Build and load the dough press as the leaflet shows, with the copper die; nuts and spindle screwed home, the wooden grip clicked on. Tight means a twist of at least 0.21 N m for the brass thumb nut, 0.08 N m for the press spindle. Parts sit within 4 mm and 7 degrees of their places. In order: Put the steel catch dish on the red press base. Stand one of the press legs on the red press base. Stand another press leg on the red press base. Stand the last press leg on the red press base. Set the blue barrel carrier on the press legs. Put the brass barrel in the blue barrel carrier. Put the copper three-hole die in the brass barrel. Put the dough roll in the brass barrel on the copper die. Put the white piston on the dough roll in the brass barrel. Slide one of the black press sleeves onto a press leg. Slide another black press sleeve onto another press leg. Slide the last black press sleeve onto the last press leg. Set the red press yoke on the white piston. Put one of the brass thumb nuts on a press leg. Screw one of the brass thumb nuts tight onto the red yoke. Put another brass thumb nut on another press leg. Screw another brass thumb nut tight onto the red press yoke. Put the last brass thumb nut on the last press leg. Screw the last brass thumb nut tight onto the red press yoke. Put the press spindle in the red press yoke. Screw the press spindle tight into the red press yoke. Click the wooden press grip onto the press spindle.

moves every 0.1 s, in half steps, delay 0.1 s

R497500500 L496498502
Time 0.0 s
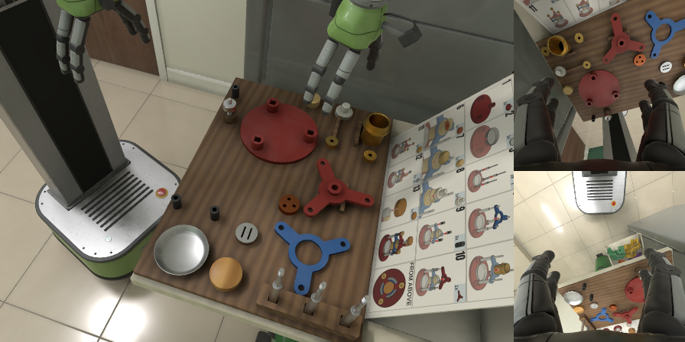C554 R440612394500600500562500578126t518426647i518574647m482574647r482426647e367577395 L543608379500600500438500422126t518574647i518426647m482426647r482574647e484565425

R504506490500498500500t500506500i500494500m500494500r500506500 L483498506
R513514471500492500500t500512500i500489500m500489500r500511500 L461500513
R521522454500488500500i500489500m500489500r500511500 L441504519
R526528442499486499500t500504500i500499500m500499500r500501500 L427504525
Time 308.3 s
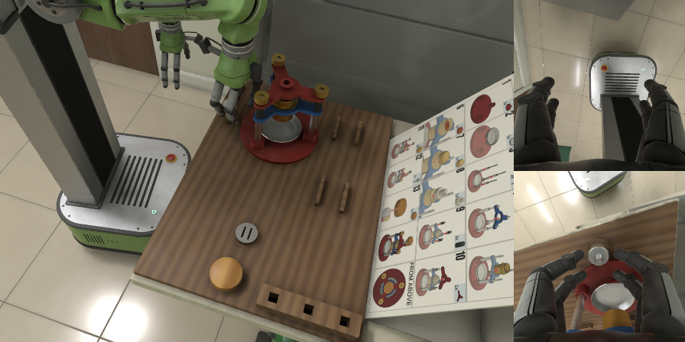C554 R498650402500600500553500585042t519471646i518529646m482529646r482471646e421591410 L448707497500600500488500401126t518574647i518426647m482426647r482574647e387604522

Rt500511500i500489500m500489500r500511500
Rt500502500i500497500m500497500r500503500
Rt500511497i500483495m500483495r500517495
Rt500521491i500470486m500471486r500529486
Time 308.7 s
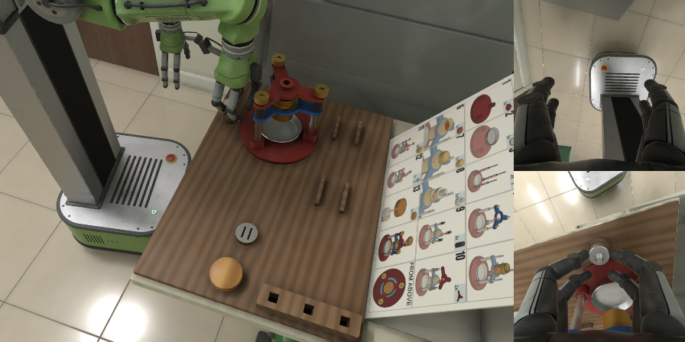C554 R498650401500600500553500585028t519478647i518522646m482521646r482479646e421591410 L448707497500600500488500401126t518574647i518426647m482426647r482574647e387604522

R499496501t500530485i500460478m500462478r500538478
R499474501t500528486i500463479m500474484r500526484e503484500 Le499500499
R500446500500498500500t500527487i500464481m500480489r500521489
R500414500500488500500t500525489i500465483m500482491r500519491
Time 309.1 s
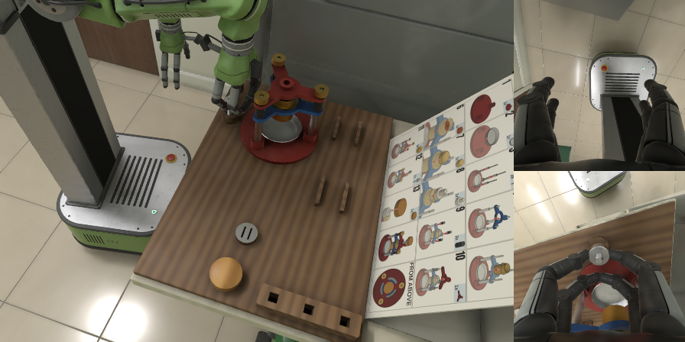C554 R498647402500600500553500585022t519481645i518519645m482505640r482495640e421590410 L448707497500600500488500401126t518574647i518426647m482426647r482574647e387604522

R501392499500476500500t500524489i500466483m500482491r500518491
R506392497499454501500t500523490i500467484m500483492r500516491
R513406495500434503500t500521491i500469486m500485493r500514492
R515424495500418503500t500519492i500471487m500487493r500513493e531458496
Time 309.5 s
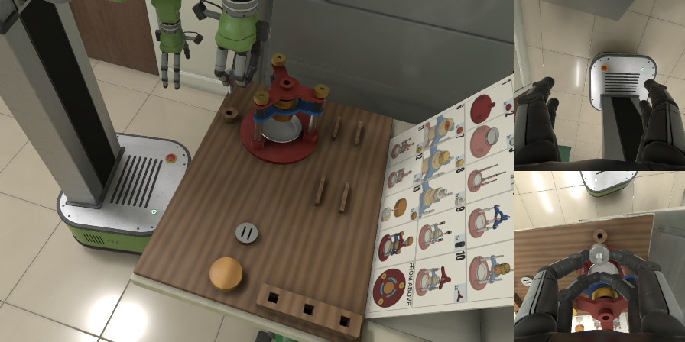C554 R499627401501600500532500595022t519481646i518520646m482506641r482495641e423581410 L448707497500600500488500401126t518574647i518426647m482426647r482574647e387604522

R517436494500410500500t500518493i500473488m500488494r500511494e530476495
R517450494500406500500i500474489m500489495r500510495e528484496
R517458494500404500500t500517494i500475490m500490496e528482496
R517466494500402500500m500491496r500509496e525482496
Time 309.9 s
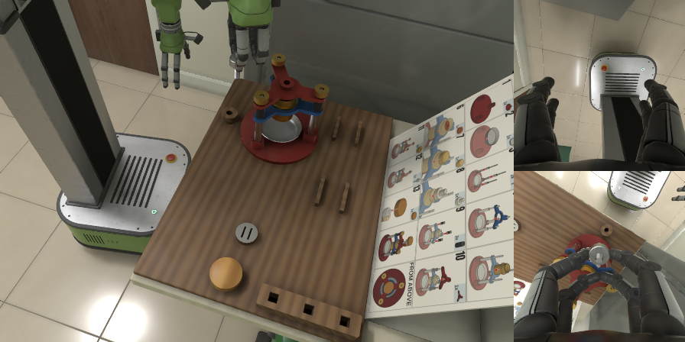C554 R503615400500600500469500595023t519481646i518520646m482506641r482495641e429575409 L448706497500600500488500401126t518574647i518426647m482426647r482574647e387604522

R517472494500400500500t500516494i500476491r500508496e523480496 Le501500499
R515476492499400501500t500515494i500478492m500493497r500507497e523484496
R515478492500400500500t500514495i500480493m500494498r500505498e523488496
R517482494500400500500t500513495i500481493m500496498r500504498
